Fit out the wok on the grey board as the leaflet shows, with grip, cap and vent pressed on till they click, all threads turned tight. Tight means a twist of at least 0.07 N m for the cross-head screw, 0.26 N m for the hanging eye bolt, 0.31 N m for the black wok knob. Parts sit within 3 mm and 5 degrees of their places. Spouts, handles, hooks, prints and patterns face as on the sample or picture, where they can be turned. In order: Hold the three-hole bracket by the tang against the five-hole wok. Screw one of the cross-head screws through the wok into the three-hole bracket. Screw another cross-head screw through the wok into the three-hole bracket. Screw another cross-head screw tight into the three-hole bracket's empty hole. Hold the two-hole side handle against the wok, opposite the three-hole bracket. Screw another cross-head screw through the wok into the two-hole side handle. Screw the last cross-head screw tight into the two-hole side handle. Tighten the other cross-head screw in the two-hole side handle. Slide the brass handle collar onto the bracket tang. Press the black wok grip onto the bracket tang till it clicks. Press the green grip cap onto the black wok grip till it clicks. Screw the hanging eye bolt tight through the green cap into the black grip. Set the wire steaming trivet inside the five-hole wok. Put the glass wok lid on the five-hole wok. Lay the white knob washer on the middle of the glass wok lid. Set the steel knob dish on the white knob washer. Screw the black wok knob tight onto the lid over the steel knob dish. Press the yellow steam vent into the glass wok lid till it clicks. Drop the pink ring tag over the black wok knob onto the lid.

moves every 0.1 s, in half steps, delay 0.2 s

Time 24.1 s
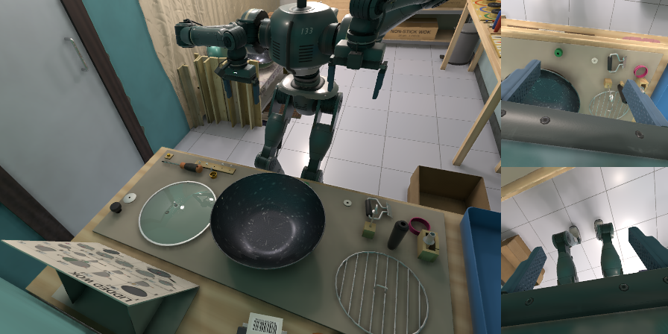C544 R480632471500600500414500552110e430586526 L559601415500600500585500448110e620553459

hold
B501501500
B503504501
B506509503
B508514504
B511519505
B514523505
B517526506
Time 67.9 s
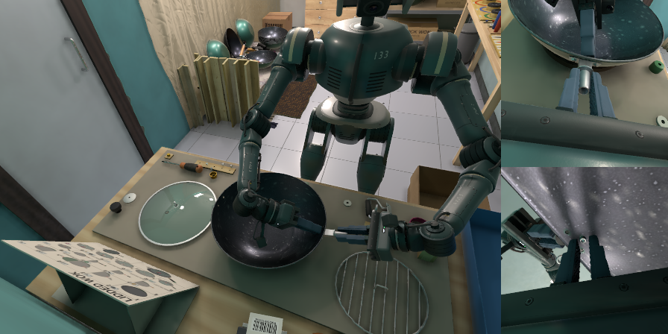C544 R530670351588542480470584545011e490636435 L540663343416541536540501592014e640635376

R502502500500502500497
hold
hold
hold
R502502500504502498500
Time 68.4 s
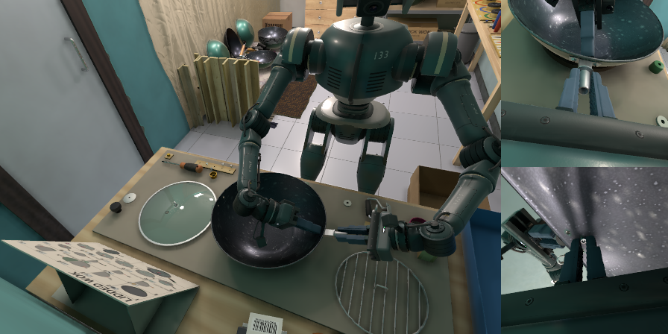C544 R530670350588542479470584545007e490636436 L540663344416541536540501592014e640635376

R502500498523512489500
R502498498547526479500
R502498496568540470500e486508514
R503498494583548465500
R501498494589550462500
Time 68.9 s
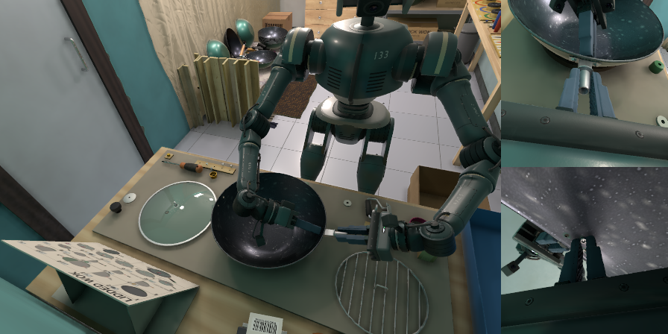C544 R530670350590538477486574566007e490637436 L540663344416541536540501592014e640635376

R501498494589550462500
R501500494587552462500
R499500494587552462500
R499500494587550462500
R499502494587550462500
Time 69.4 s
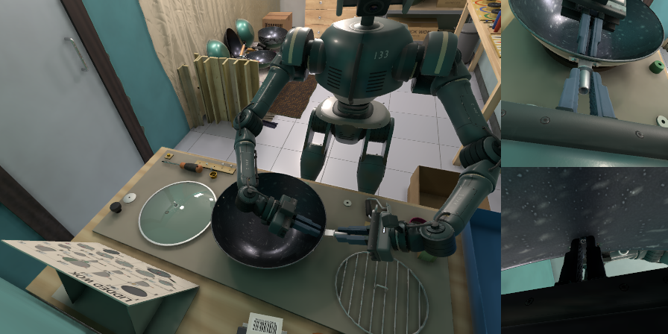C544 R530669349587531462540501592007e484640443 L540663343416541536540501592014e640635376

R496504496589550462500
R496506496589552460500
R496508496589552460500e474458501
R496508496589552460500e479450493
R498508498589550460500
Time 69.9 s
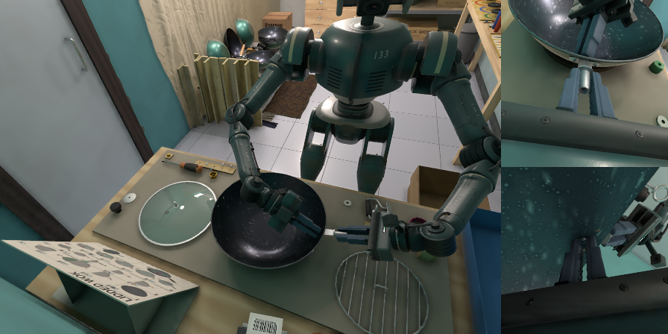C544 R529669348578538450558427536007e476636448 L540663343416541536540501592014e640635376

R498508498589550462500
R500506500589550462500
R500508502589552460500
R500506502589552460500
R502506502589552460500
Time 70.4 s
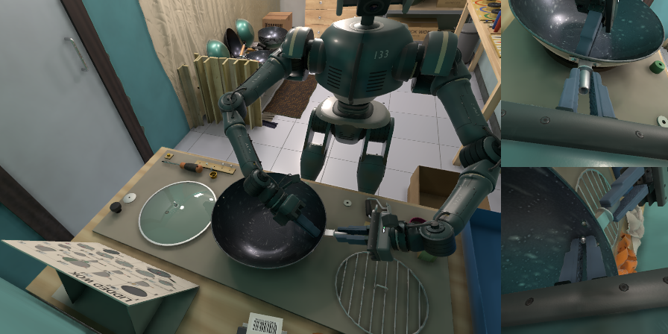C544 R528671348570553452525419447007e473623445 L540663343416541536540501592014e640635376

R502506504589552460500
R504504504589550462500
R504504504589550462500
R504502504589550462500
R504500504587550462500
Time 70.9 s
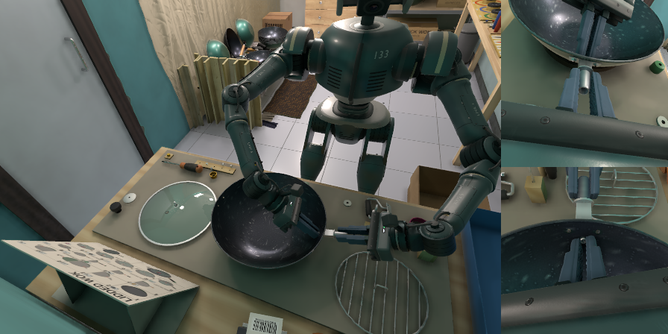C544 R529672349571562466468485406007e476613438 L540663343416541536540501592014e640635376

R505500505587550462500
R506498503587550460500
R506498503587548462500
R504500500576544467500
R504500500562536473500
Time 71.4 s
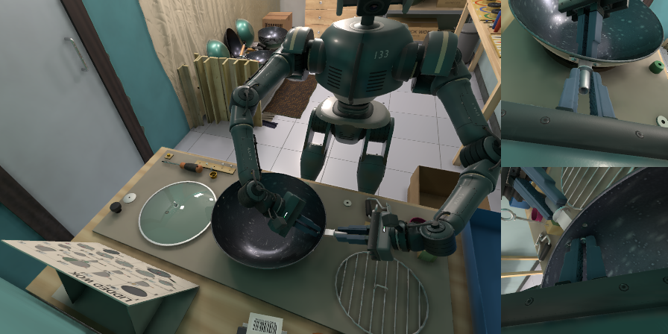C544 R529671350580557479441564451007e483612432 L540663343416541536540501592014e640635376

R504500500538520482500
hold
hold
R502502498
hold
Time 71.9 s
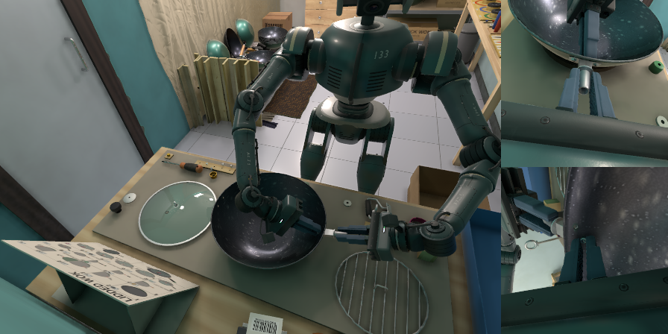C544 R530671351584551482447584491007e487614430 L540663343416541536540501592014e640635376

hold
R502502498500500500508
hold
hold
hold
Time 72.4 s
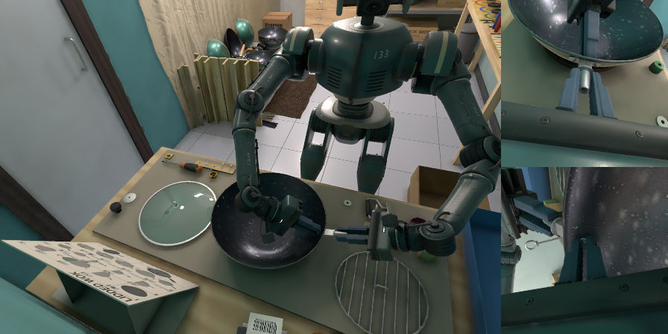C544 R530671351584551482447584492011e487614430 L540663344416541536540501592014e640635376

R500506500496498502500
R498508500475486511500
R496508500451472522500
R496508498432460532500e487482505
R497506494417452537500
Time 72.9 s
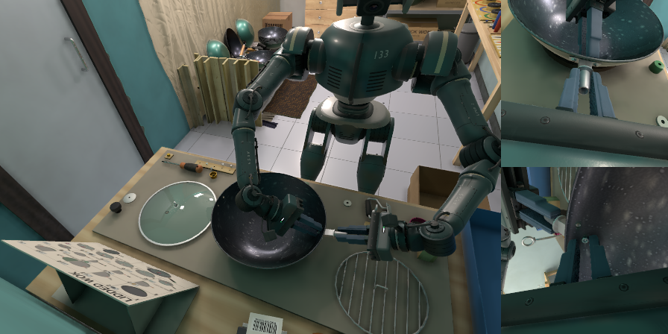C544 R530671351583553481444580479014e486614431 L540663344416541536540501592014e640635376

R497504490411448538500
R497500490409448538500
R499496490409448540500
R501496492409448540500
R499498494411448538500
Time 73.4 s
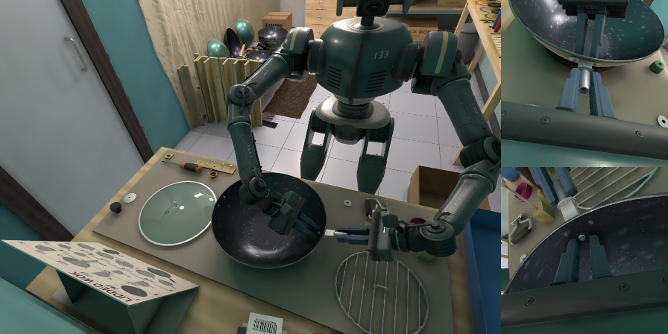C544 R528672350574561472452519414015e481611434 L540663343416541536540501592014e640635376

R496498496413450538500
R496498496413450538500
R498498496413450538500
R501498494413450538500
R500498496413450538500
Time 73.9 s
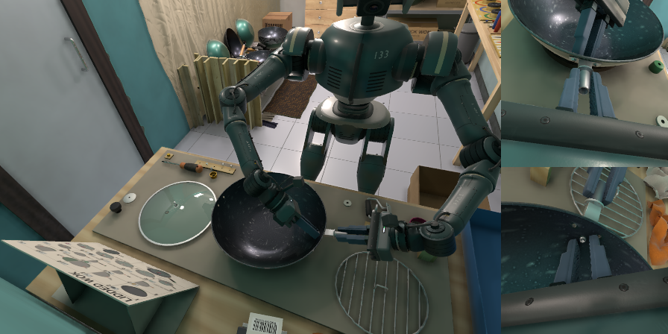C544 R528671349570557456503437422015e474616441 L540663344416541536540501592014e640635376

R500498496413450540500
R502498498413450538500
R504496498411448538500
R504496500411448538500
R504496500411450538500
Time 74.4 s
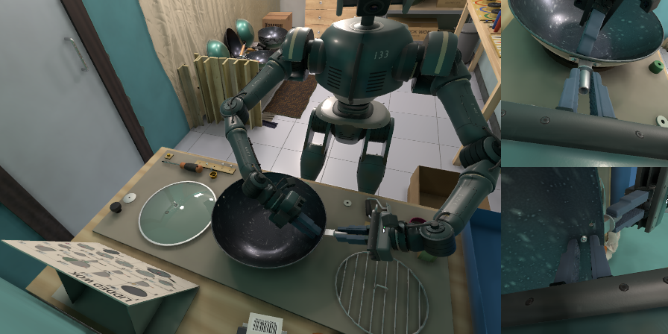C544 R529670348574544449551414500015e473629447 L540663343416541536540501592014e640635376

R506496501411450538500
R506496503413450538500
R506498503411448538500
R505498505411448538500
R505498505411450538500
